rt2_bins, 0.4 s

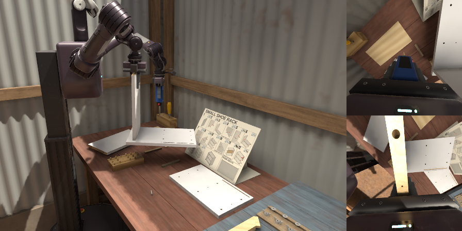R 304 -128 448, -3 2 -100, 97 -25 -3, 16. L 481 132 328, 0 -1 -100, -37 -93 1, 42. Base. Camera 184 -1418 711, 23 92 -31, 97 -24 1

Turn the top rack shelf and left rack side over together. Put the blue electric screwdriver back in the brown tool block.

0 128 127 128 128 128 128 255 152 218 113 127 129 78 181 128 128 128
